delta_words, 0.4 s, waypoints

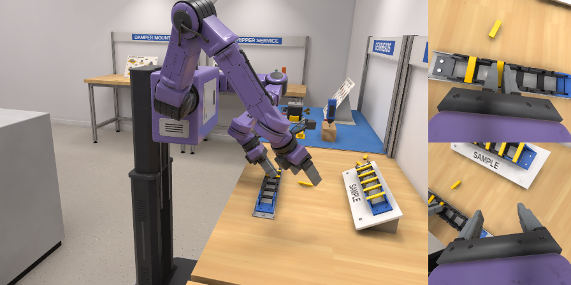R 273 376 907, 57 76 29, 45 0 -89, 75. L 233 488 1184, 62 77 -16, -25 0 -97, 14. Base. Camera 537, 1 30 95, 100 -2 0

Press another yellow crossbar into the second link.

R right 0 tipaway 0 L down 6 tipaway 0 close 14 B500500499
